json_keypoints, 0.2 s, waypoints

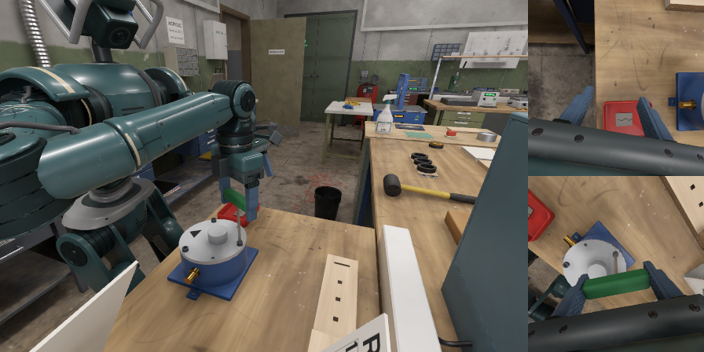R 422 -199 183, 0 -1 -100, 76 -65 1, 79. L 429 65 132, 37 -17 -91, -41 -91 1, 66. Base. Camera 545 -623 443, -15 90 -40, 99 16 0
{"right": {"points": [422.0, -197.7, 303.4, 384.2, -166.7, 183.0, 460.0, -231.0, 183.7]}, "left": {"points": [384.7, 84.9, 242.1, 411.6, 25.3, 132.7, 446.5, 104.0, 132.2]}, "base": [0.0, 0.0, 0.000]}

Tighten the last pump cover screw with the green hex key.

{"right": {"points": [421.5, -197.2, 302.5, 421.1, -153.5, 182.1, 422.5, -243.2, 183.0]}, "left": {"points": [384.9, 85.4, 241.7, 411.4, 25.0, 132.6, 447.4, 103.2, 132.0]}, "base": [0.0, 0.1, 0.000]}
